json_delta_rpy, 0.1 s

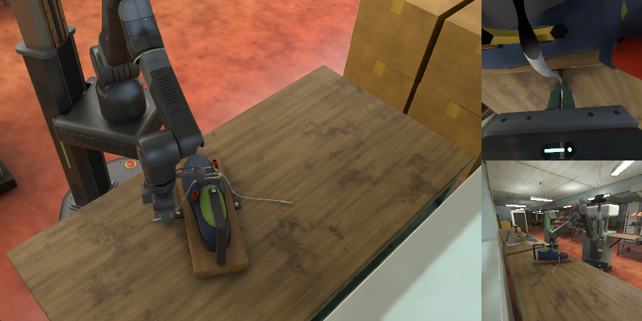R 377 -419 12, 0 0 -100, 48 -88 0, 3. Camera 699 -1028 946, -16 66 -74, 96 27 3

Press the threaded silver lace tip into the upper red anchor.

{"arm": {"position": {"x": -0.6, "y": -0.2, "z": 14.1}, "rotation": {"roll": 1.3, "pitch": -2.2, "yaw": -1.0}, "grip": 0.00}}
